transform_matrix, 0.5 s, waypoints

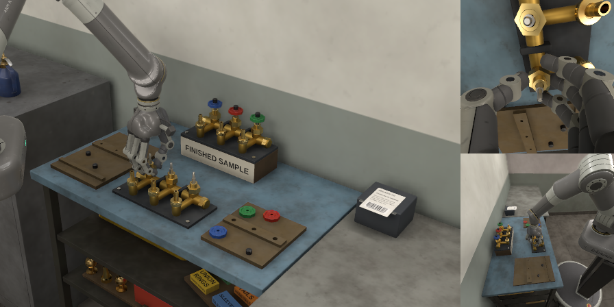R 477 210 72, 0 0 -100, -88 -47 0, 28, tips 0 -23 176, 30 13 176, 0 28 179, -30 13 176. Base. Camera 324 -1283 917, 22 85 -48, 97 -24 2
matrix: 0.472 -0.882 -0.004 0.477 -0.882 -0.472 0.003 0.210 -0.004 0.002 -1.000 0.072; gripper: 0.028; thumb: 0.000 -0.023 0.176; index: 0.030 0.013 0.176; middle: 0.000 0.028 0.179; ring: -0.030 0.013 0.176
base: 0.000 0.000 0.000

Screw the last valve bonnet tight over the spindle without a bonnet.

matrix: 0.785 -0.620 -0.001 0.476 -0.620 -0.785 0.000 0.210 -0.001 0.000 -1.000 0.081; gripper: 0.045; thumb: 0.000 -0.034 0.175; index: 0.030 0.030 0.177; middle: 0.000 0.034 0.179; ring: -0.030 0.030 0.177
